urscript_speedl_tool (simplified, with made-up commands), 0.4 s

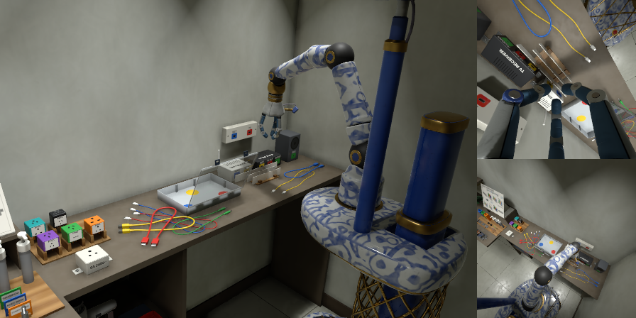R 166 542 1705, -3 100 4, -43 3 -90, 21, tips 0 -19 146, 16 9 147, -16 9 147. Base. Camera 1556, 2 36 93, 100 -5 0

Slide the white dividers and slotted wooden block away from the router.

speedl(in_tool([-0.003, -0.009, 0.225, 0.03, -0.14, -0.37]), a=5)
rq_move(216)
set_thumb([0.000, 0.000, 0.000])
set_index([0.000, 0.000, 0.000])
set_middle([0.000, 0.000, 0.000])
set_base([0.000, 0.000, 0.000])
